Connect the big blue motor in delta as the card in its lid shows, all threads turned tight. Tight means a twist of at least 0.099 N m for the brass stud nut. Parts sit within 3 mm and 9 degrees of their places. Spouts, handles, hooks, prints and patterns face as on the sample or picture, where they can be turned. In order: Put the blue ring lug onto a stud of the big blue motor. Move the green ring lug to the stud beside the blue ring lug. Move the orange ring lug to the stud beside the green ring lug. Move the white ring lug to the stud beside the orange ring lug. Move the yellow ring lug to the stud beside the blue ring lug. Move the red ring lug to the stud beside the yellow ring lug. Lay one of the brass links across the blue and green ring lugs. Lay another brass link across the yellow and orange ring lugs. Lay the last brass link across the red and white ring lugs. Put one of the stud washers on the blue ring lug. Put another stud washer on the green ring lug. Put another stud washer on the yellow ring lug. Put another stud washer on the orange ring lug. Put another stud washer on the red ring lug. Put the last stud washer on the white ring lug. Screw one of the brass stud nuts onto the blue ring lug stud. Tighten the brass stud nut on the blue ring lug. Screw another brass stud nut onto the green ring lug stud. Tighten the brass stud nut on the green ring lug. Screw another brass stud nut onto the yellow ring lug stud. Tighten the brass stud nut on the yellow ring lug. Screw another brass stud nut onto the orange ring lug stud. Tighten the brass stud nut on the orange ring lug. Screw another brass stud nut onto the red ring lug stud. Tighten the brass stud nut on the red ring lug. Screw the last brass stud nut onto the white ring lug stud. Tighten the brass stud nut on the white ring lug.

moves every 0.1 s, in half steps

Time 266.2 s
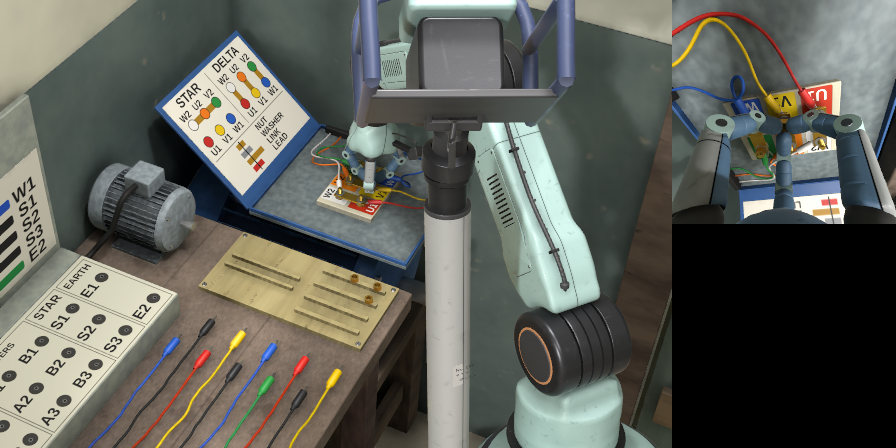C543 R525831634500600500404500472007t500489632i511506632m490506632e556725565

R500502500499606501500
R500502500499604501500
R500502500500606500500
R500502500500608500500
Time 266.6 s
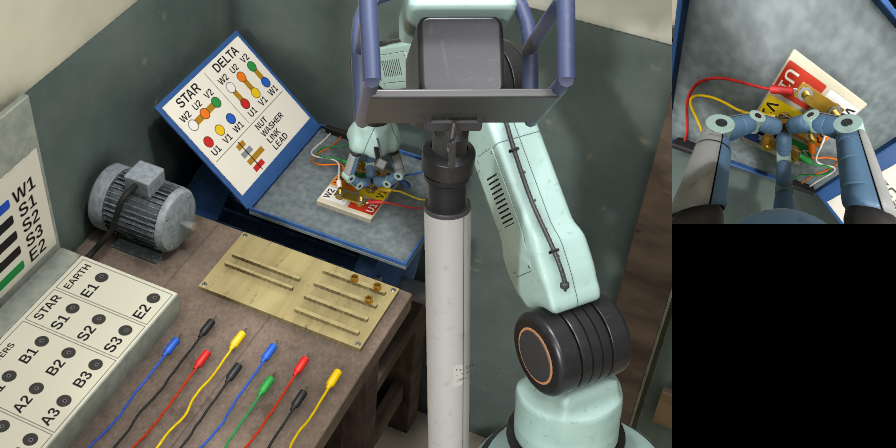C543 R525831634500600500413500550007t500489632i511506632m490506632e556725565

R500502500500606503500
R500502500500606503500
R500502500499606501500
R500502500499606501500
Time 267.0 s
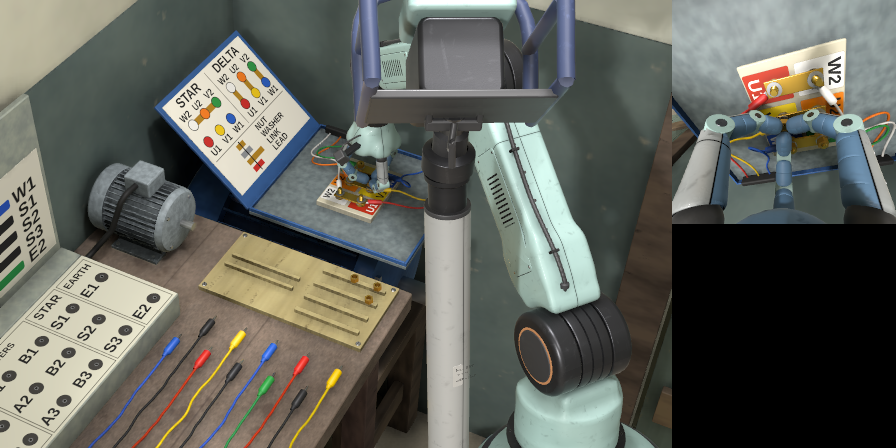C543 R525831634500600500476500597007t500489632i511506632m490506632e556725565

R500502500500606500500
R500502500500606500500
R500502500499606501500
R500502500499606501500
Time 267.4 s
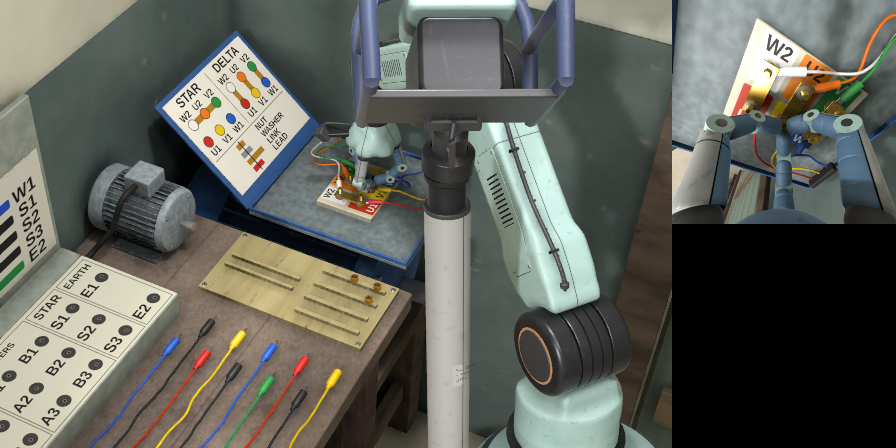C543 R525831634500600500554500584007t500489632i511506632m490506632e556725565

R500502500500606500500
R500502500500606500500
R500502500500604500500
R500502500499604501500
